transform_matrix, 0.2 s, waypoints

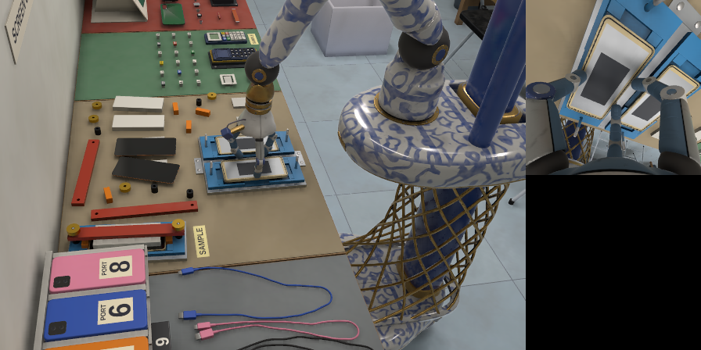R 443 31 42, 2 1 -100, 1 -100 -1, 65, tips 0 -51 146, 28 22 146, -28 22 145. Base. Camera 670 1032 892, -19 -73 -66, -98 19 7
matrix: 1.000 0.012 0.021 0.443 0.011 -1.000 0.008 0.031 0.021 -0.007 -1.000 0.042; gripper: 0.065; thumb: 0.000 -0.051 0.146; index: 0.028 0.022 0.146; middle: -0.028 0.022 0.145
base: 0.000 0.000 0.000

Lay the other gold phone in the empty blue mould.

matrix: 1.000 0.011 0.027 0.442 0.011 -1.000 0.011 0.031 0.027 -0.011 -1.000 0.039; gripper: 0.051; thumb: 0.000 -0.037 0.145; index: 0.023 0.013 0.143; middle: -0.023 0.013 0.143
base: 0.000 0.001 0.000
